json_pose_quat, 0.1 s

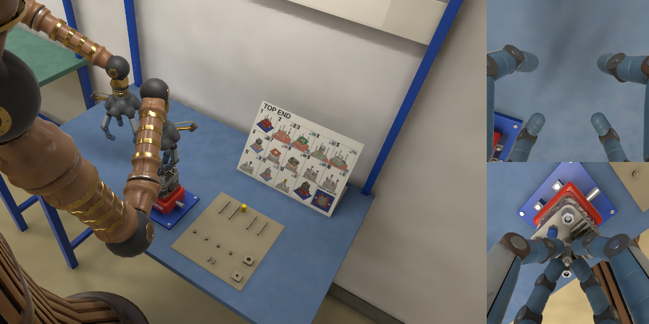R 477 83 204, 0 0 -100, -93 -36 0, 20, tips 0 -20 179, 20 0 179, 1 20 179, -19 0 179. L 499 396 115, 0 0 -100, -1 100 0, 101, tips 0 60 179, 61 0 179, 0 -60 179, -60 0 179. Base. Camera 73 -745 1108, 49 52 -69, 78 -62 9
{"right": {"position": [0.477, 0.083, 0.204], "rotation": [0.001, -0.824, 0.566, 0.002], "gripper": 0.020, "thumb": [0.000, -0.020, 0.179], "index": [0.020, 0.000, 0.179], "middle": [0.001, 0.020, 0.179], "ring": [-0.019, 0.000, 0.179]}, "left": {"position": [0.499, 0.396, 0.115], "rotation": [0.002, 0.005, -1.000, 0.001], "gripper": 0.101, "thumb": [0.000, 0.060, 0.179], "index": [0.061, 0.000, 0.179], "middle": [0.000, -0.060, 0.179], "ring": [-0.060, 0.000, 0.179]}, "base": [0.000, 0.000, 0.000]}

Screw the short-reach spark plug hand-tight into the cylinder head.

{"right": {"position": [0.478, 0.083, 0.205], "rotation": [0.003, -0.825, 0.565, -0.001], "gripper": 0.011, "thumb": [0.000, -0.015, 0.179], "index": [0.015, 0.000, 0.179], "middle": [0.000, 0.014, 0.179], "ring": [-0.015, 0.000, 0.179]}, "left": {"index": [0.062, 0.000, 0.179]}}
